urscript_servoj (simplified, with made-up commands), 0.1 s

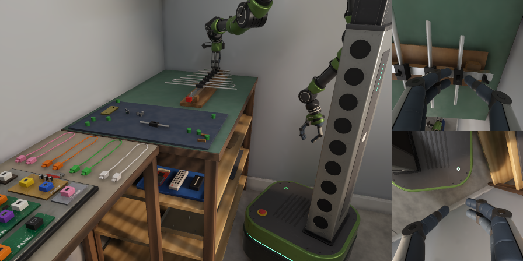R joints 0 -22 57 0 -69 0, 103 -221 554, 12 0 -99, 99 0 12, 30, tips 0 -24 146, 12 23 147, -12 23 147. L joints -26 37 46 31 -56 128, 639 -107 873, -2 0 -100, 39 -92 -1, 24, tips 0 21 145, 12 -20 146, -12 -20 147. Torso joints 705. Base. Camera -360 1245 1260, 59 -69 -42, -76 -65 0
right: servoj([0.0010, -0.3783, 0.9989, -0.0020, -1.1958, -0.0029])
right: rq_move(194)
right: set_thumb([0.000, -0.024, 0.146])
right: set_index([0.012, 0.023, 0.147])
right: set_middle([-0.012, 0.023, 0.147])
left: servoj([-0.4571, 0.6540, 0.8080, 0.5377, -0.9817, 2.2354])
left: rq_move(206)
left: set_thumb([0.000, 0.021, 0.145])
left: set_index([0.012, -0.020, 0.146])
left: set_middle([-0.012, -0.020, 0.147])
set_torso([0.705])
set_base([0.000, 0.000, 0.0000])

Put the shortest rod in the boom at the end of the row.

left: servoj([-0.4572, 0.6359, 0.9134, 0.5109, -1.0570, 2.2871])
left: set_index([0.012, -0.019, 0.146])
set_base([0.000, 0.000, -0.0001])
